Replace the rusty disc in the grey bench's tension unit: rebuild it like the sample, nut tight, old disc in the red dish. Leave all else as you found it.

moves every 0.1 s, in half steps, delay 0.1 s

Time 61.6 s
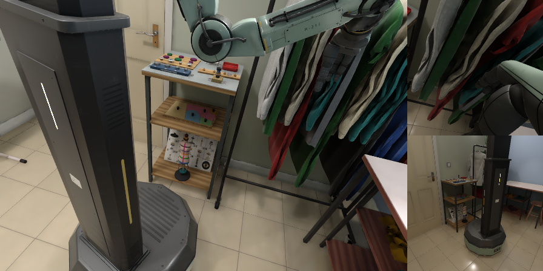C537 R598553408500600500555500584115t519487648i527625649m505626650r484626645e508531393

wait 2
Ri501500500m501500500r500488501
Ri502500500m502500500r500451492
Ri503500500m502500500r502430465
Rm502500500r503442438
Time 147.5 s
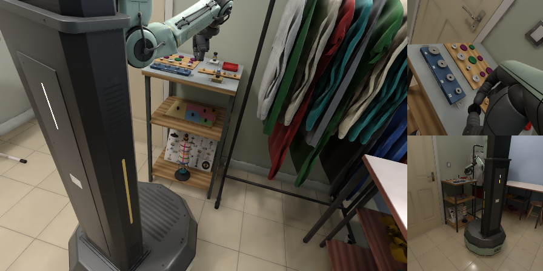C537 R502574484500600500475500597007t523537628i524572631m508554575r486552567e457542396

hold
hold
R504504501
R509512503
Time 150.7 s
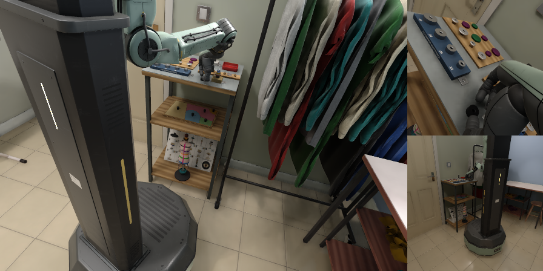C537 R510595486500600500476500597015t522532628i523580630m508552589r487549580e460542399

R510430501500508500500r500500501
R518430501499516501500
R530452504499524501500
R538476507497532500500
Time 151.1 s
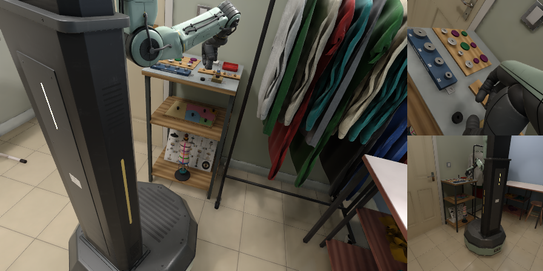C537 R512580486500600500482500598015t522532628i523580630m508552590r487548580e461542400

R541492504497536500500
R541498504500536500500
R541504504499536499500
R540512505499534499500
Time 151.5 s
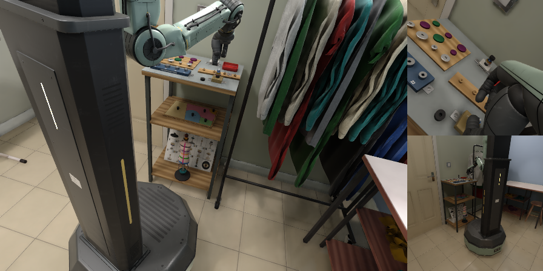C537 R521577487499600499509501600015t522532628i523580631m508552590r487548580e463542401

R526530505499522499500
R510546501499510499500
R501540499
R500524500501500499500
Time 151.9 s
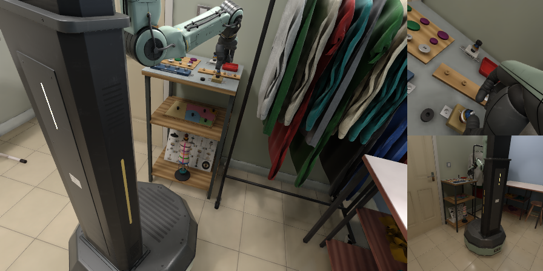C537 R527583488499600498526503597015t522532628i523580631m508552590r487548580e463542401

R500510500
hold
R499502499
hold
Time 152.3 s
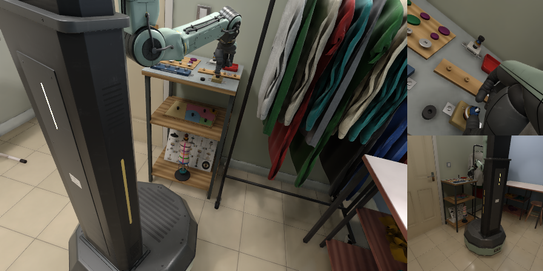C537 R527586488499600498526502596015t522532628i523580631m508552590r487548580e462542401

hold
hold
Rt500503500i500496500
Rt500505500i501495500
Ri501495500
